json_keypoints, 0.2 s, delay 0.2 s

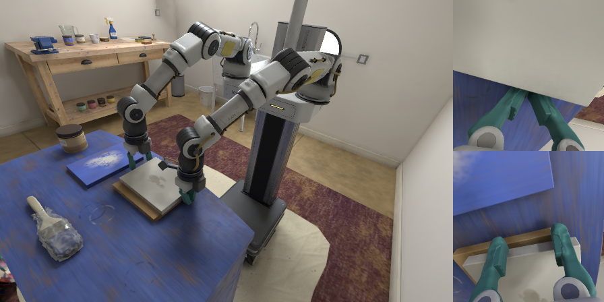R 588 -186 889, 0 0 -100, -100 0 0, 50. L 587 42 873, 5 0 -100, -100 0 -5, 0. Camera 892 350 1357, -69 -44 -57, -59 80 9
{"right": {"points": [588.0, -185.5, 1009.1, 622.9, -185.7, 889.1, 552.9, -185.5, 889.1]}, "left": {"points": [581.0, 41.6, 993.3, 577.1, 42.0, 873.0, 597.1, 42.0, 874.0]}}

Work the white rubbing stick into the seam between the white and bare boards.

{"right": {"points": [588.3, -190.7, 1008.6, 623.2, -190.9, 888.6, 553.2, -190.6, 888.6]}, "left": {"points": [580.5, 33.2, 992.9, 576.6, 33.4, 872.5, 597.0, 33.3, 873.6]}}
